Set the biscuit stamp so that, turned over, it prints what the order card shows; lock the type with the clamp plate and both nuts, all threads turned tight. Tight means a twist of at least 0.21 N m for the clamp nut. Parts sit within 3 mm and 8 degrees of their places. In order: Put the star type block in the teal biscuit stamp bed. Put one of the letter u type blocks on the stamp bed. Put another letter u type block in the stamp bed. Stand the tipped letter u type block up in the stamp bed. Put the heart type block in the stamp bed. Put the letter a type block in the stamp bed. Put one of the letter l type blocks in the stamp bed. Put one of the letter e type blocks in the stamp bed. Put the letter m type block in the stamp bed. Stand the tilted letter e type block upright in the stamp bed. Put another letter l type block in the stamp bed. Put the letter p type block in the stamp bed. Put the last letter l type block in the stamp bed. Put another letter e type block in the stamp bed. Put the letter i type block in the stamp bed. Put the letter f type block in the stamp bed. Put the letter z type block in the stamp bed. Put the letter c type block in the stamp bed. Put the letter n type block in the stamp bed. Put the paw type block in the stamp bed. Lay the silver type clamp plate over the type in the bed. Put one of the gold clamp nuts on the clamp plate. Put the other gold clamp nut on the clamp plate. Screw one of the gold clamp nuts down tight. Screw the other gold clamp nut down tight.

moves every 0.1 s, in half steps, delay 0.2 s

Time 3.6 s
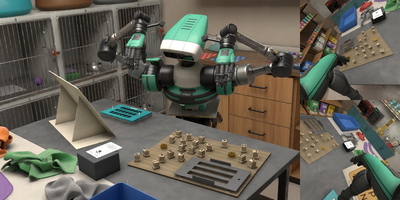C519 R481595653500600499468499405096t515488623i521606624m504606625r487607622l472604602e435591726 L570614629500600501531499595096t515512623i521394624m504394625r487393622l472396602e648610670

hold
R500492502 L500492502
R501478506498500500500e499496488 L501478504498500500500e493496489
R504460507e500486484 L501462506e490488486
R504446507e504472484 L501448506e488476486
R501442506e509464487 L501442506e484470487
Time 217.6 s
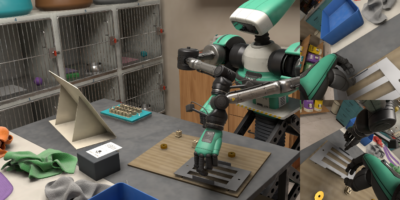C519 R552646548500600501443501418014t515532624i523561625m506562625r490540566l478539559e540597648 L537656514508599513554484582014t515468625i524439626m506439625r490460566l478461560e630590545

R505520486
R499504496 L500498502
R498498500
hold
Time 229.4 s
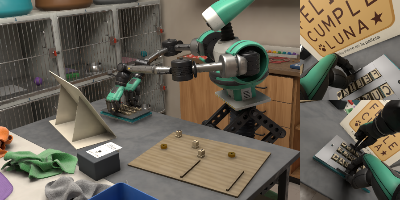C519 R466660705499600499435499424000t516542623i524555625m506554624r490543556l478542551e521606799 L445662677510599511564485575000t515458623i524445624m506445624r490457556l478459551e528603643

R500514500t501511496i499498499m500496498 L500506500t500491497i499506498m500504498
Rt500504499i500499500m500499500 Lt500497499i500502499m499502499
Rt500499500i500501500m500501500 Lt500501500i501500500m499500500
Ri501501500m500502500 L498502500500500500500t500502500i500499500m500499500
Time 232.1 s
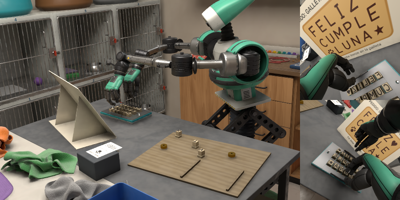C519 R466648705500600499435499424012t515534624i524560625m506560625r490540566l479540559e521602799 L445648677510599511564485575012t515467624i524440626m506439625r490460566l479460560e528597643

hold
B500499503
B500496512
B499491526
B499486540
B499481552
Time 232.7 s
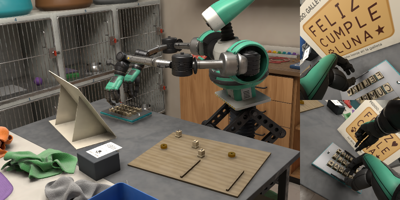C519 R466648703500600499436499423012t515534624i524560625m506560625r490540566l478539560e517602798 L446648675510599511563485576012t515467624i524440626m506439625r490460566l479460560e530597642

B499477563
B499475572
B500473578
B500472580
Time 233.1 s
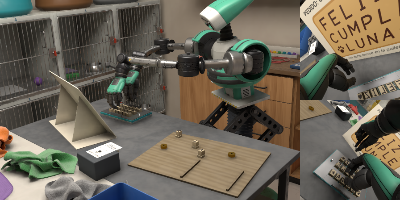C519 R466648690500600499449499414012t515534624i524560625m506560625r490540566l478539560e501602791 L450648659508599513550485585012t515467624i524440626m506439625r490460566l479460560e539597639

B499471581
B499472579
B499474574
B500477567
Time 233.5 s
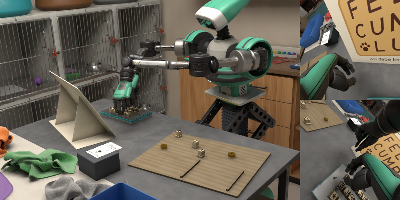C519 R470648671500600499469499405012t515534624i524560625m506560625r490540566l478539560e481602777 L461648637505599514530485594012t515467624i524440626m506439625r490460566l479460560e552597638

B499481557
B499484546
B499489532
B500494518
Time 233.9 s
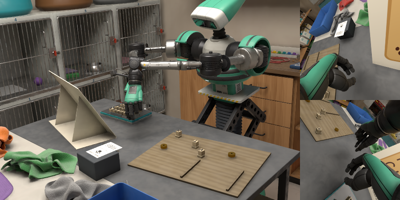C519 R475648656500600499487499401012t515534624i524560625m506560625r490540566l478539560e469602764 L473648621502599515513485598012t515467624i524440626m506439625r490460566l479460560e562597638

hold
hold
hold
hold
